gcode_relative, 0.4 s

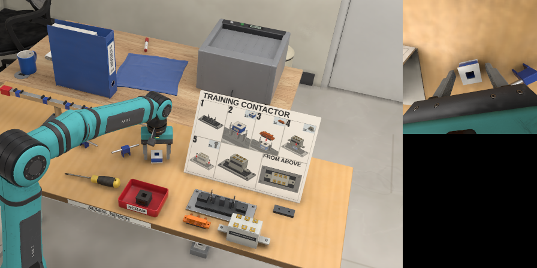R 667 -125 21, 0 0 -100, -49 87 0, 70. Camera -531 -771 1230, 72 29 -63, 41 -91 6

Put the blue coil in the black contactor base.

G91 G1 X-0.3 Y-0.1 Z-0.5 A0.1 B-0.4 C0.0 S4.3
